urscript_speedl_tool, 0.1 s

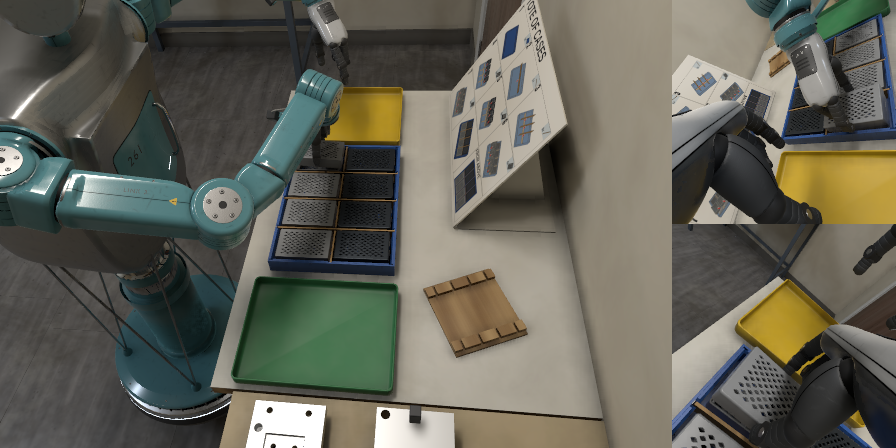R -99 768 858, -9 99 -10, 10 10 99, 41, tips 15 8 124, 15 84 125, 6 45 63. L -62 668 994, 0 100 0, -56 0 83, 51, tips 15 -1 124, 15 -92 126, 6 -43 74. Base. Camera 826, -6 76 64, 100 8 0

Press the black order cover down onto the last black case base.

speedl(in_tool([0.002, -0.002, 0.004, 0.00, 0.00, 0.00]), a=5) # right
rq_move(185) # right
set_thumb([0.000, 0.000, 0.000]) # right
set_index([0.000, 0.000, 0.000]) # right
set_middle([0.000, 0.000, 0.000]) # right
speedl(in_tool([0.000, 0.000, 0.000, 0.00, 0.00, 0.00]), a=5) # left
rq_move(118) # left
set_thumb([0.000, 0.000, 0.000]) # left
set_index([0.000, 0.000, 0.000]) # left
set_middle([0.000, 0.000, 0.000]) # left
set_base([0.000, 0.000, 0.00])
